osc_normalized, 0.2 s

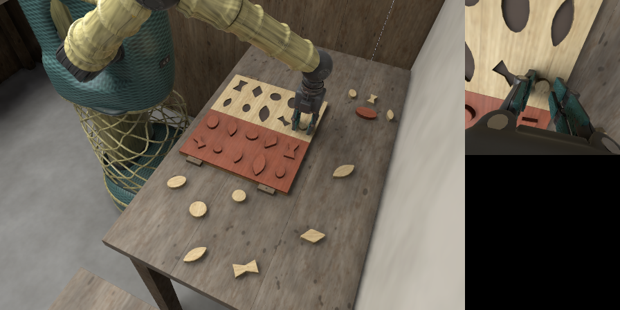R 748 -13 37, 0 1 -100, 100 4 0, 37. Base. Camera 906 -813 852, -29 55 -78, 88 47 0

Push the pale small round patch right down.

[-0.001, 0.001, 0.005, 0.000, 0.000, 0.000, 0.35, 0.000, 0.000, 0.000]
